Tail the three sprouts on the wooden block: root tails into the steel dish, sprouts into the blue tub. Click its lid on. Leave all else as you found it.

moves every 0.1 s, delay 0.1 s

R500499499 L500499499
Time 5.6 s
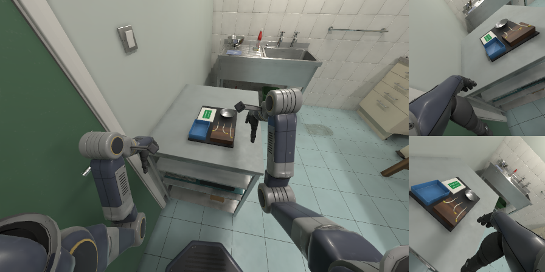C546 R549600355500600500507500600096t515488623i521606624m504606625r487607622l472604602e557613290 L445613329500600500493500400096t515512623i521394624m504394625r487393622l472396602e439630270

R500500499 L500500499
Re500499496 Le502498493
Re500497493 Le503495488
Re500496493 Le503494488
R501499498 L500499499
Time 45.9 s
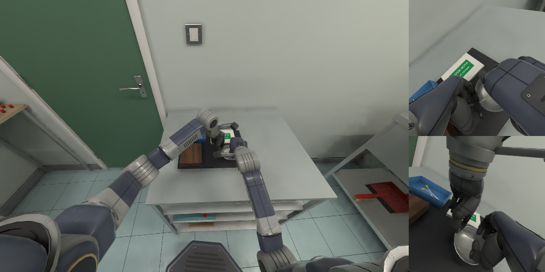C546 R533637357496594533512468594005t517533607i518561608m506544574r490540566l479539559e552634249 L521640360512593465468470410000t518462606i520448608m507456568r490458560l478460555e446603306

R500505501
hold
hold
hold
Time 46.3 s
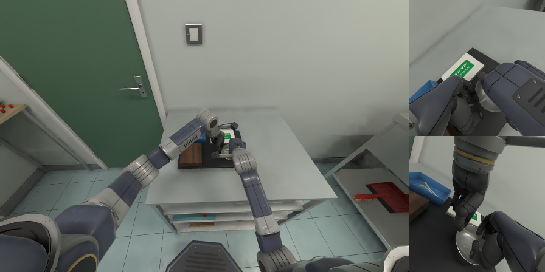C546 R533640358498594533513467594005t517533607i518561608m506544574r490540566l479539559e552634249 L521640360512593465468470410000t518462606i520448608m507456568r490458560l478460555e446602306

Rt500504499i500496500
Ri500495500
Rt500504500
Ri501495500
Ri501495500
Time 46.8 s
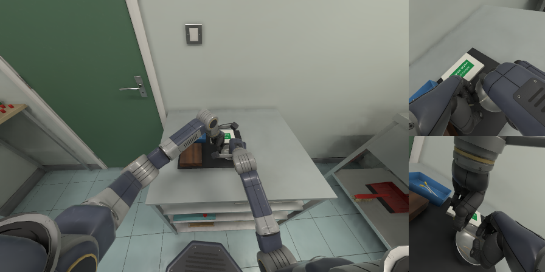C546 R533640358498594533513467594000t517536606i518557608m506544574r490540566l479539559e552634249 L521640360512593465468470410000t518462606i520448608m507456568r490458560l478460555e446602306

Rt500502500i501495500
Rt500502500
Rt500504500i500498500
Rt500504500
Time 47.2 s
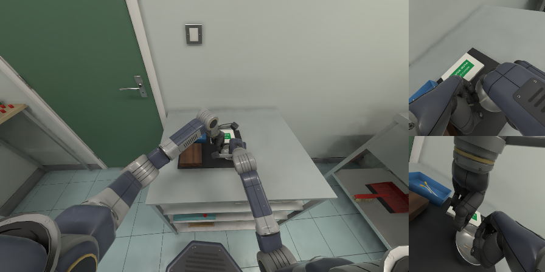C546 R533640358498594533513467594000t517538607i519552608m506544574r490540566l479539559e552634249 L521640360512593465468470410000t518462606i520448608m507456568r490458560l478460555e446602306

R500500499t500501499i500499499
R500500498t500502498i500496498m500500498r500500498l500500499 L499499499
R501500497m500500497r500500497l500500498 L497499499
R501500497m500500497l500500497 L495499500
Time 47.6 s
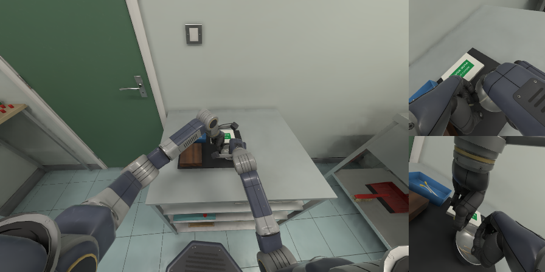C546 R533640358498594533513468594000t517540607i519552608m506544574r490540566l479539559e552634248 L521640360512593465468470410000t518462606i520448608m507456568r490458560l478460555e446602306

R501500498m500500497r500500497 L490496504
R500499499500499501500m500500497l501501498 L484494509501501500500
R500499502501498502500r500501498 L476494517505503499500
R499499505502497503500l500501499 L470496524508505498500
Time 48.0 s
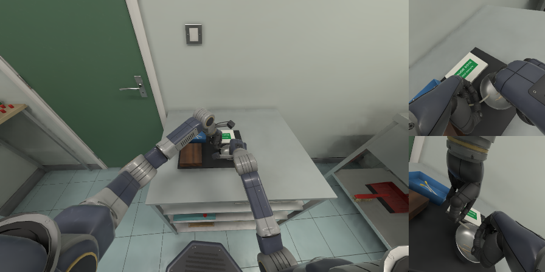C546 R533640357497594533513468594000t517539606i519551608m507544570r490540562l479539556e552635248 L516638362512593465467471410000t518462606i520448608m507456568r490458560l478460555e444602306

R499498508503495504500i501498499 L465498530511507497500
R499497510503494505500m500500499 L462500533513508496500
R499498509503494505500 L461502534514508496500t501497499i500503498
R500498508503495505500i500499499 L462502534515508496500m500500499r500500499l500500499e482501495
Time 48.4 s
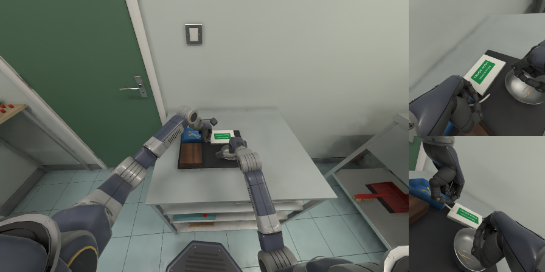C546 R533640361489593536508465593000t517539606i520551608m507544569r491541561l478540555e552634249 L502638376513597479457487411000t518462606i520448608m507456568r490458560l478460555e435604304

R500498505502497503500 L464501532514508497500t501496499i500504498r500500498e485499497
R500498502501499502500 L467501529513507497500t501496498i501504497m500499498r500499498l500499498e490499498
R500499500501499501500t501502499 L476501521510505498500t501495498m500499498r500499498
L485500513506503499500m500500497r500499498l501499498
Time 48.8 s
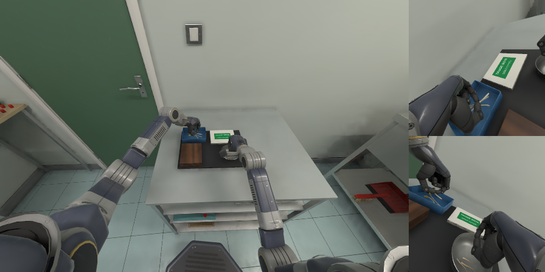C546 R532639364483591538506463593000t517540606i520551608m507544568r491541561l478540555e553634250 L486639391517599498447507416000t518462606i519448608m507456567r490458559l478459554e429604302

L493499505503502499500i500505497m500500497r500499498
Rr499500499 Lt500497499i500504498m500500499
R500499499 Lt500498499i500503498m500500501r500500501l500501501
Lm500500503r500501502l500501502
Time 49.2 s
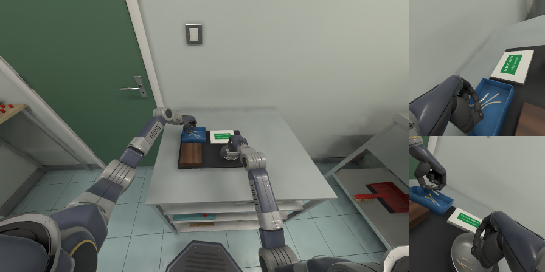C546 R532639364482591538505462592000t518540606i520551608m507544568r490541561l478540555e553634249 L482639395519598503444513418000t518462606i519448608m507455563r490457557l479458552e428604302

L501500499m500500503
Lm500500503r500501502
L500501499
L500504499
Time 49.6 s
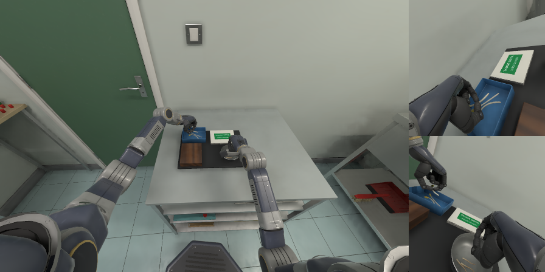C546 R532639364482591538505462592000t518540606i520551608m507544568r490541561l478540555e553634249 L482639395519598503444513418000t518462606i519448608m507456567r490458559l478459554e428604302

L500509498
L501514498
L501515499
Rt500501499 L500511499
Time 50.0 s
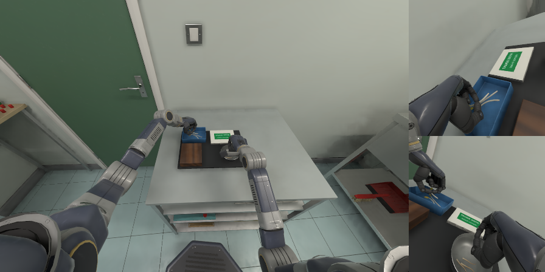C546 R532639364482591538505462592000t518540606i520551608m507544568r490541561l478540555e553634249 L482643395519598502444513418000t518462606i519448608m507456567r490459560l478459554e429605301

L500506499
hold
Rt500502499
hold
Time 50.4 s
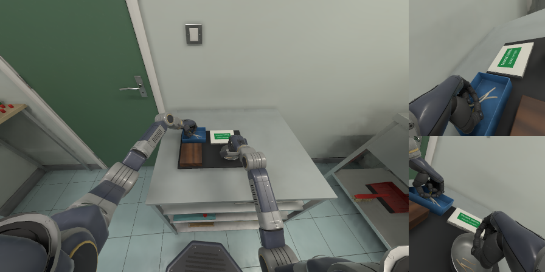C546 R532639364482591538505462592000t517539606i520551608m507544568r490541561l478540555e553634249 L482647395519598503444513418000t518462606i519448608m507456567r490459560l478459554e430606301

hold
hold
hold
L501499498
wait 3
Rt500501499i500500499m500500501 L500498499t500499499i500501499
R500498499t500498500i499504500m500499503r500500502l500500501 L500497499t500501500i500501500
R502496501499500501500t500494500i498509500m500499505r500500505l500500502 L500494499t500502500i500498500
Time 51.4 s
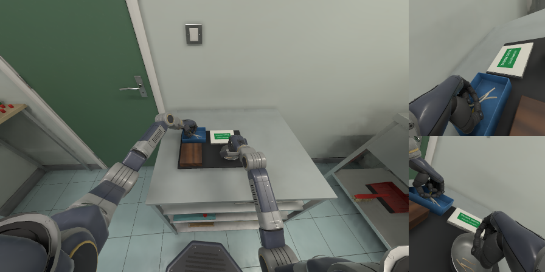C546 R532639364482591538505462592000t517539606i520551608m507544568r490541561l478540555e553634249 L482647395519598502444513418000t518462606i519448608m507456567r490459560l478459554e430606301

R504495506498499502500t500493501i498510501m500500502 L500490499t500503500i500497500
R510495517494498506500m500500502r500499503l500500502 L502483499500498501500t500506500i499492500m500500501r500500501l500500501
R517495528490496511500m499500502r500500502 L506478498499495502500t500504500i499492500m500500502r500501503l500500502
R523496538486494515500t500499500r500500501 L515481497498489504500r500501504l500500503
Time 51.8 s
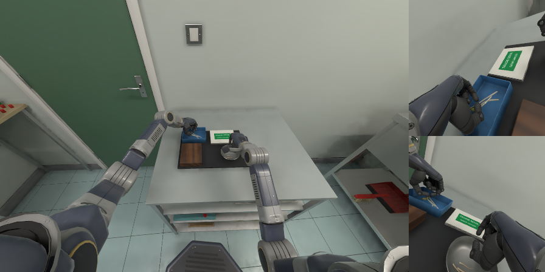C546 R534637368478592533505467594004t517533607i518561608m507543572r490540565l478540557e554633256 L482642395518598503445512417000t518466606i519445608m507456568r490459560l478459554e429605301

R526497543484493516500l501500501 L523487496498484505500m500500502r500501504l500500502
R525498541486494515500 L526492495498482506500m500501505r500500502l500500502
R522499535488495514500l501499501 L526496495498480506500r500500502e519491511
R516502526491496511500 L527497495498479507500t499500500
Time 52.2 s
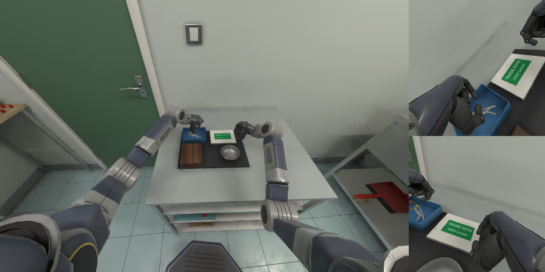C546 R543637385455589510501490599006t517532607i518562608m506543574r490540566l478540559e559620281 L490637393510599503464506407005t518468606i518439608m507456571r490460564l478459557e433603303

R510506516494497506500 L529497495498478507500l501500501
R505508508497499503500 L526500495498480506500
R502505502 L520504497498484505500l500501501
R500502499 L511506497499490503500l500501501
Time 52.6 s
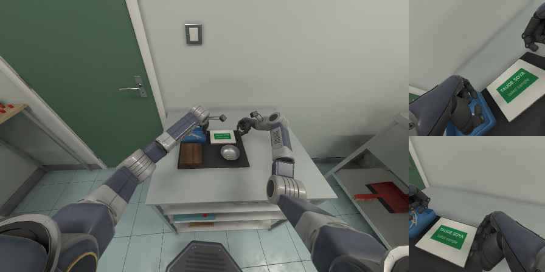C546 R548639393444583498496500600006t517532607i518562608m506543574r490540566l479539559e564609292 L502636392500600501494501400005t517468606i518439608m507457574r490460566l479460558e445598309

L504507498500496501500
L500505499
hold
hold
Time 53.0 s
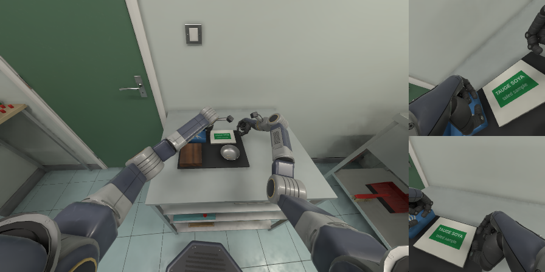C546 R548639393444583498497500600006t517532607i518562608m506543574r490540566l479539559e564609292 L505639392497600500503500400005t517468606i518439608m507457574r490460566l478461559e451596309

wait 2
L499500498
hold
L498500499
hold
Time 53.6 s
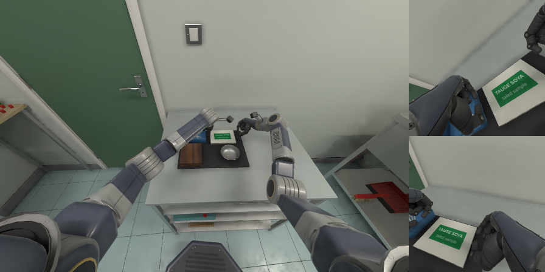C546 R548639393444583498497500600006t517532607i518562608m506543574r490540566l479539559e564609292 L505639391497600500503500400005t517468606i518439608m507457574r490460566l478461559e451597309

hold
Ri500501500 Lt500501500i500499500
R500501499t500491501i499509499 L500501499t500509501i499491500
R500503499t499485501i498517500 L500503499t499516502i498483501
R499505499t497484509i497523513 L499505498t497517509i497477513
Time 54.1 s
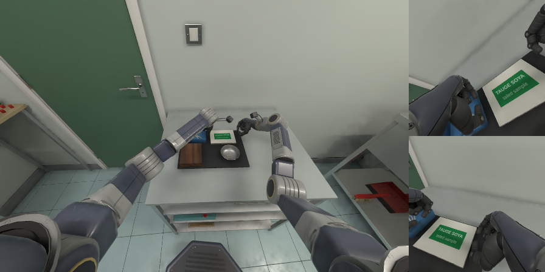C546 R548640393444583498497500600009t517530607i518565608m506543574r490540566l479539559e564609292 L505640392497600500503500400008t517470606i518436608m507457574r490460566l478461559e451597309

R499508499t498483515i498517517 L499507498t498517515i498480517
R499510498t500485515i500508513 L499510499t500514515
R499512498t502489509i501503505 L500512499t502510509i500496505
R499512499t501495503i500502501 L500512499t501504503
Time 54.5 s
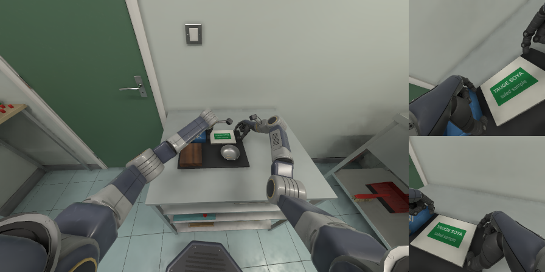C546 R548643393444583498497500600042t515508621i515588624m506543574r490540566l479539559e564609292 L505643391497600500503500400043t515492621i515410624m507457574r490460566l478461559e451598309

R497510499 L502510499t500502500
R495505498t499500500 L504506499t498501500
R493502498t500499500 L506501499
R493501498t499500500 L505500499
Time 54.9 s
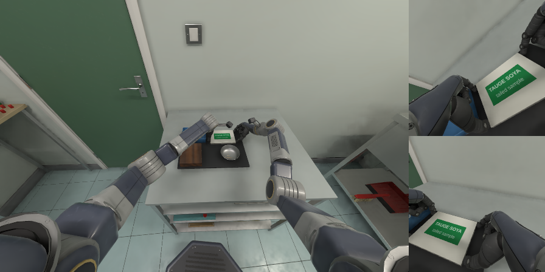C546 R548647393444583499497500600048t516504625i515590625m506543574r490540566l479539559e563610292 L506647392497600500503500400048t515496624i515410626m507457574r490460566l478461559e452599308

R493499498 L504497499t502501500
R494494498i501500500 L503492498
R495486498 L503484498t504500500i502500500
R496475498t504500500i503500501 L503473498t505500500e499489506
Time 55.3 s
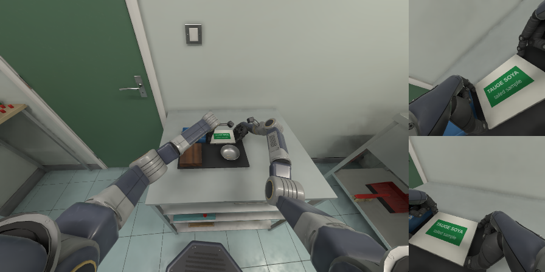C546 R546646393445583498497500600048t512504624i513590625m506543574r490540566l479539559e562610292 L506647392496600500504500400048t512497624i513410625m507457574r490460566l478461559e453598308

R494469496 L501467497i503500500e497487508
R484472492t505499500 L491471493499501499500t506500500
R472480487498499500500t505499500i503499500 L479480487t506500500
R458488481497499499500t504500500i502500500 L466489481498500498500i503500500
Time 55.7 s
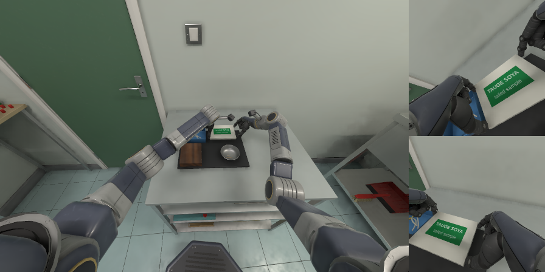C546 R544635392445583499498500600048t513504624i514591626m506543574r490540566l479539559e562610291 L504635391496600500504500400048t513497624i514410625m507457574r490460566l478461559e449595310

R448494476498499498500t503501500r500500499 L456496476497500497500t507500500
R444497474497499498500t502501500i501499500m500500499l500500499 L452499474497501497500
R444497474497499499500r500500498 L453500474497501497500t507500501e463518477
R445498474497499499500 L454501474497501497500e465516476
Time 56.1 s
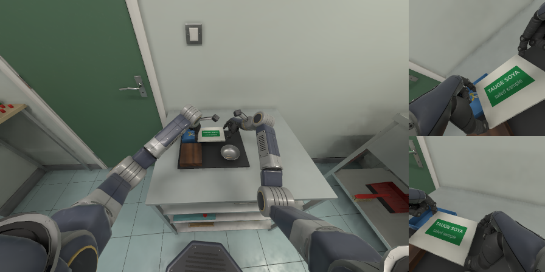C546 R526632383447585496498504600048t512504624i514591625m506543574r490540566l479539559e555616286 L486633381499600497504497400048t514497624i515410625m507457574r490460566l478461559e434604303

R447499474497499499500 L455501475497501498500
R456499479498499499500 L464500480497500498500
R469498485499499499500 L477499486
R483499491i502499501 L491499491i502499501
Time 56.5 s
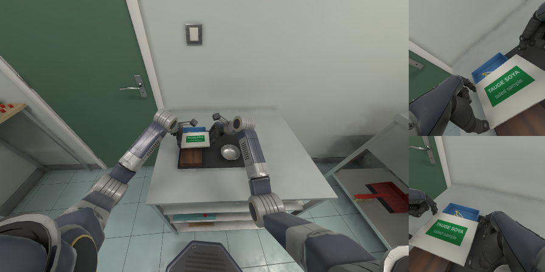C546 R506631374450586493498507600048t511504624i513591625m506543573r490540565l478539558e549620282 L466634372503600493504493400049t515497625i515410625m507457574r490460566l478461559e421611292

R492500495 L500499496499501500500
hold
Lt504500500i501501500
R496499499i502498500 L504498500t501500500i500501500m500500499
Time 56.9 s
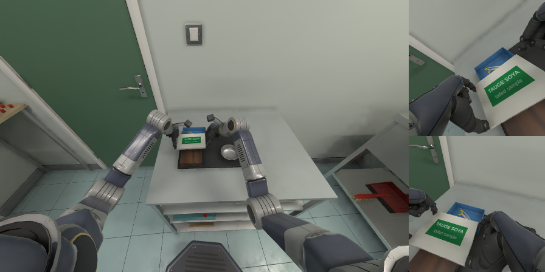C546 R502632372450586492498508600048t511505624i513591625m506543573r490540565l478539558e547620281 L462634370503600492504492400049t515497625i515409626m507457574r490460566l478461559e419612290

R496499508 L504499509r500500499l501500499
R497499520499500500500 L504501521500501499500t501500500
R497501536499500499500 L504502536500501498500m500500499
R497502546500500499500 L503503546500501498500
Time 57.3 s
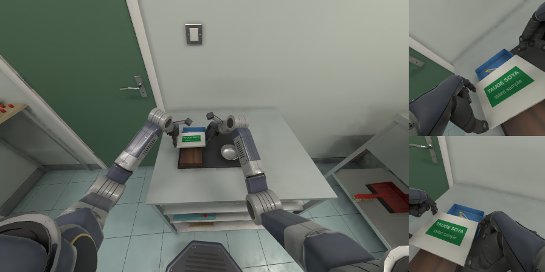C546 R502632377450586491498509600048t511504624i513591625m506543573r490540565l478539558e547617286 L462634375503600491504491400048t513497624i514410626m507457573r490460565l479461558e420610293

R497502542 L503504543500501498500e514475526
R498502531500500500500i502499501 L504504533500501498500
R498503515 L504503517
R498504502501501500500 L504503504
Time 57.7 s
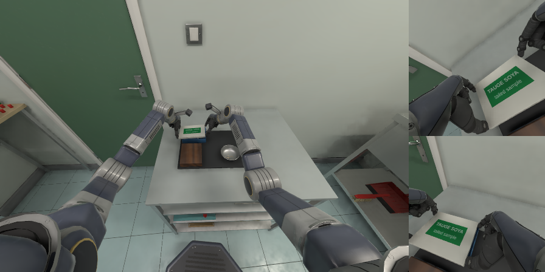C546 R502634394452587490498510599048t512504624i513591625m506543573r490540565l478539558e545602297 L462637392505599489503489401048t513497624i514410626m507457573r490460565l479461558e425601302

R499503496i502499500 L505502498
R500501495 L507501496
R503500494 L509499494
R504500492 L511499493
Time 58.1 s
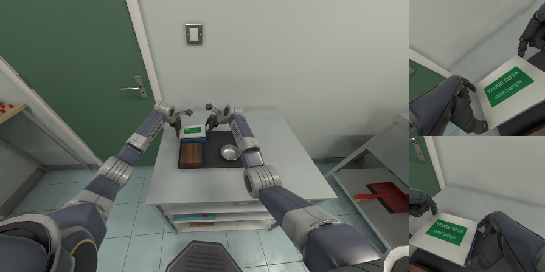C546 R503635395452587491499510600048t512504624i513591625m506543573r490540565l478539558e545603298 L463639394506599490503490401048t512497624i514410626m507457573r490460565l479461558e426601303

R503500493501499501500 L510499493501501500500
R502501494502499502500 L508498495502501501500
R500505495504499503500 L506500496504501502500
R499508497505500504500 L505501497505501503500
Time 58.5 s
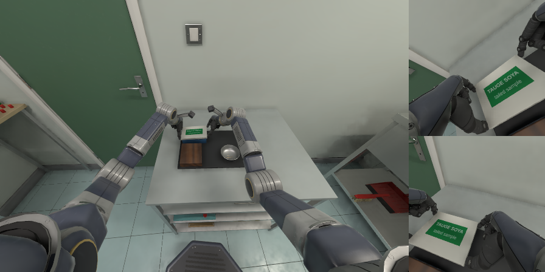C546 R505636393451587492498508600048t512504624i513591625m506543573r490540565l478539558e546606295 L465639392505600492503491400048t512497624i514410626m507457573r490460565l479461558e426603302

R498507497505500504500 L505501498505500503500
R498504497504500504500 L504500498504501503500
L504500498
Rt503500501
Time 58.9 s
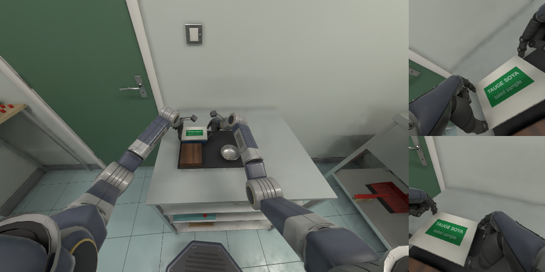C546 R505639393447585498499501600048t512504624i513591625m506543573r490540565l478539558e547611291 L465640392500600498503498400048t512497624i514410626m507457573r490460565l479461558e426605300

Rr500500501
hold
Rl500500501 Lr500500499
R499500498500499501500i502500500 L502499498
R501500498t503499500m500500501 L499499498501500500500t503501500i501499500m500500501r500500501l500500501
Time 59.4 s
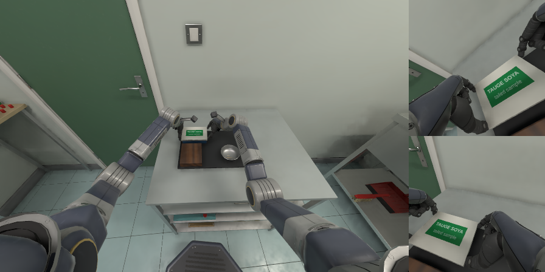C546 R505639393447585498499501600048t512504625i513591625m506543573r490540565l478539559e547611291 L465640392499600499503499400048t512497624i514410626m507457573r490460565l479461558e426605300

R503501498501500502500r500500501 L495499498501500501500i501498500m500500502
R506500498501500502500t502498500l501500501 L492498498501500502500t502502500
R507496498 L492493498
R504491498500500501500 L495489498
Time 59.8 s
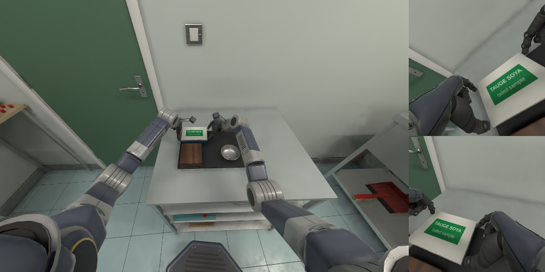C546 R507640392445583499498500600049t515503625i515591625m506543574r490540566l479539559e548612290 L463640391498600500503500400051t515498624i515408626m507457574r490460566l479461559e425606299

R496489498500500504500 L503488499500500499500
R489490499500500506500 L512490499500501496500
R484496499500500507500 L518495499500501494500
R483501498500500508500 L518500499500500494500e505499503
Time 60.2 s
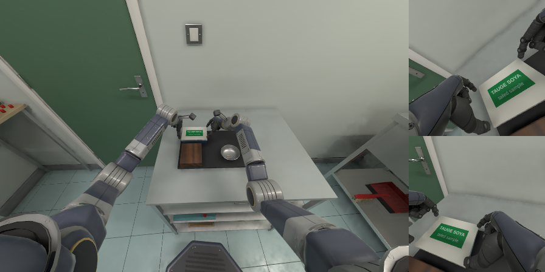C546 R504636392440580499498500600050t515502625i515591625m506543574r490540566l479539560e547612291 L465636391502600500502500400051t515499624i515408626m507457574r490460566l479461559e425605300

R488505498 L512504499500499496500
R495507498500500502500 L505506499500500498500
R500506499 L501506499
R501506499 L500505499
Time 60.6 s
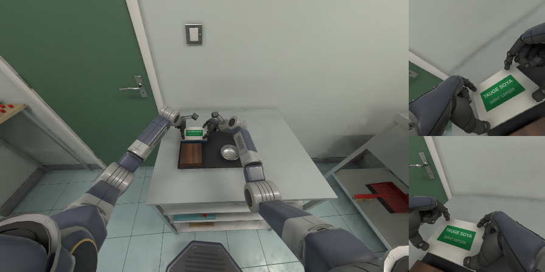C546 R499637392435576499498500600050t516502625i515591625m506543574r490540566l479539560e546612290 L470637391507600500502500400051t515499624i515408625m507457574r490460566l479461559e426605300

R500506499 L500505499
R500507498t498501500 L500506499i501499500
hold
Ri498501500
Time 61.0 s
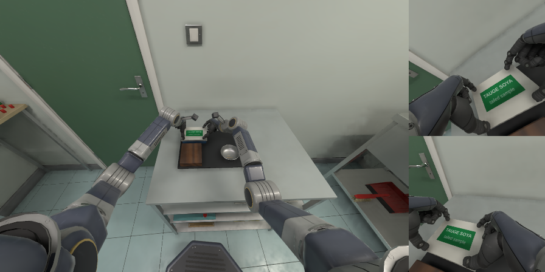C546 R499638393434575499498500600050t517502625i516591625m506543574r490540566l479539560e546612291 L470638392507600501502500400052t515499624i515408625m507457574r490460566l479461559e426606300

Rt497502499
Rt496502499 Lt500499500
Rt496501499i498502500 Lt500501500i500498500
R500503499t496501500 L500502499
R501500499 L499499499
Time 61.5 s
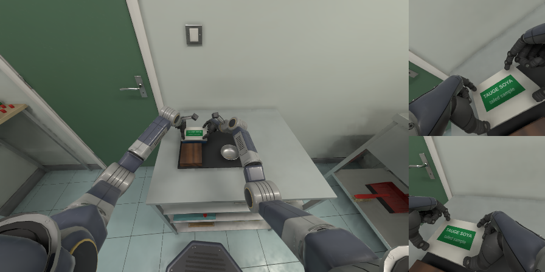C546 R499638393434575499498499600050t516502624i515591625m506543574r490540566l479539560e546612291 L470638392507600500502500400052t515499624i515407625m507457574r490460566l479461559e426605301

R505496499500500497500 L495495499500500502500
R511493499500500494500t497500500 L489492499500500504500
R516495499500500492500 L486496498501500506500
R517501499500500492500t501499500i501499500 L484503497500500507500
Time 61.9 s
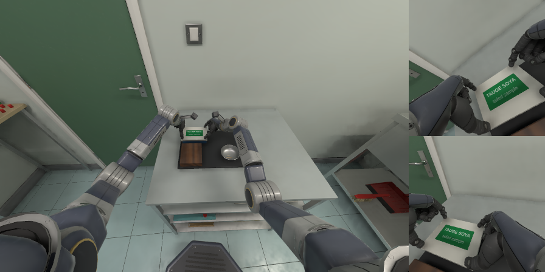C546 R502637392438578499498500600050t513503624i514593625m506543574r490540566l479539560e546612290 L467636391504600500502500400053t515500624i515406626m507457574r490460566l479461559e425605300

R510508498500499495500t502499500 L490509498500500505500i500501500
R502511499 L499511499
R496508499 L505508499
R493501499 L507501499
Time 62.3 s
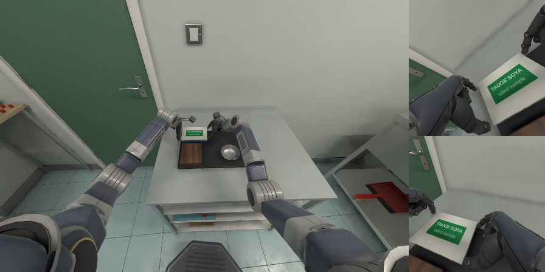C546 R506640392444583498497500600051t514502624i515592625m506543574r490540566l479539560e548612290 L463640391497600500502500400053t515500624i515407626m507457574r490460566l479461559e425606299

R495497498 L506496499
R496494498t501500501 L505493499
R497493498t502500501 L504493499t502500500
R497494498t503500501 L504494499t503500500
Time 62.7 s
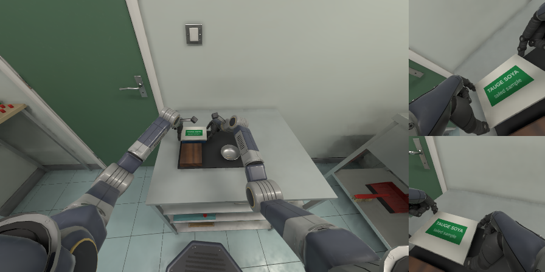C546 R505640392444583499498500600051t513502624i514592625m506543574r490540566l479539560e547612290 L464639391497600500503500400053t513500624i514407625m507457574r490460566l479461559e425605299

Rt504500500i503501500 Li502499500
R497497498501500500500 Lt504500500
hold
Rt505499500 Lt505500500
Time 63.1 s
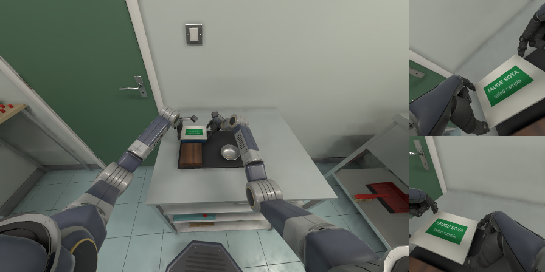C546 R505638392444583499498500600051t513502624i514592625m506543574r490540566l479539560e547612290 L464638391497600500503500400053t513500624i514406625m507457574r490460566l479461559e425605300

R497499498t505498500 Lt505501500i502499500
R497501499i503501501 L504501498t506502500
R497503499t505498500 L504503498i502499500
R498504498 L503505498i503499501
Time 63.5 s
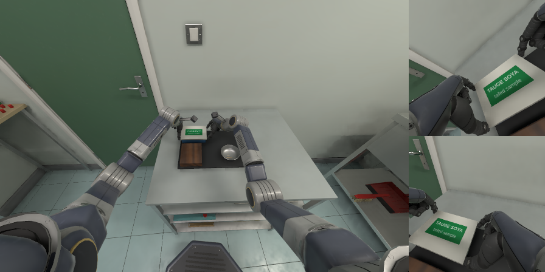C546 R505639392445583499498500600051t514502624i515592625m506543574r490540566l479539560e547612290 L464639391497600500503500400053t513500624i514406625m507457574r490460566l479461559e425605300

R500504497 L501505498t506502501
R503502498t505498500 L497502498
R508496497 L493496497e494497500
R514484489t503498500i500501500 L488484489t500498500i499499500m500500499
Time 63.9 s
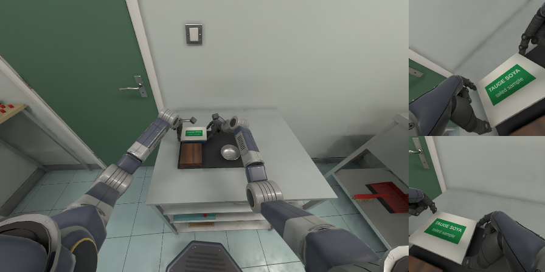C546 R506640392444583499498500600053t517501624i517593626m506543574r490540566l479539560e547613290 L463640391497600500502500400055t518501625i517405626m507457574r490460566l479461559e425606299

R518471481t498500500i498500499 L484471480t497497500r500500499
R519461474t497501500 L482461473m500500498l500500499
R520457471t496501500 L481458471t498501500m499500500r500500501l500501500
R517464475t498501500 L485464475r500499500
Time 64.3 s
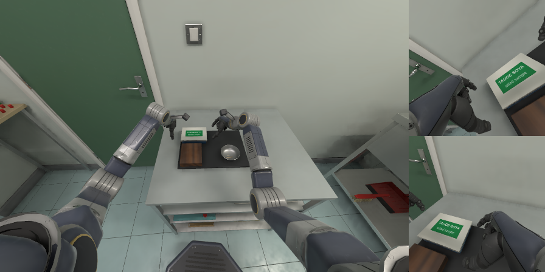C546 R514627383444583500498499600053t517500624i515593625m506543574r490540566l479539560e550616286 L456627382497600501502501400053t516499625i516404626m507457573r490460565l479461559e418606295

R512475483 L490474482m499500500l501500500e489493499
R506487491 L495486491m500500499r500500499l500499499
R502495497 L498496497r500500499
hold
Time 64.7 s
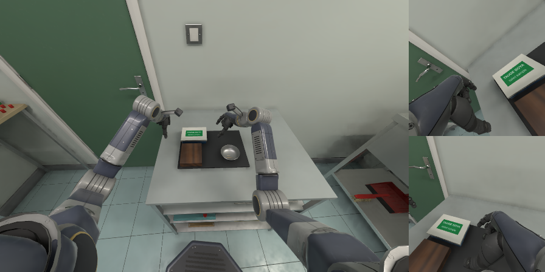C546 R518618377444583500498499600052t515501624i515593625m506543574r490540566l479539560e552617285 L452618376497600500502500400055t516501625i516404626m506457573r490459565l479461558e413605294

hold
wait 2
R501499499 L501499499
L502499499
hold
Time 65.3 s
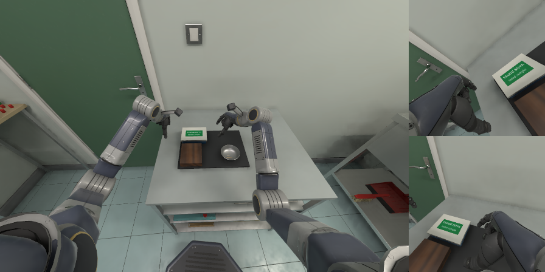C546 R518618377444583499498500600052t515501624i515593625m506543574r490540566l479539560e552617285 L452618376497600500502500400055t515501625i516404626m506457573r490459565l478460558e414605294

R501499498
hold
hold
hold
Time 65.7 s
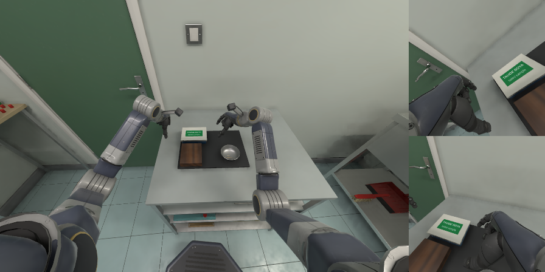C546 R518618377444583499498500600052t515501624i515593625m506543574r490540566l479539560e552617285 L452618376497600500502500400055t515501625i516404626m506457573r490459565l478460558e414604294

L500499499
hold
hold
hold
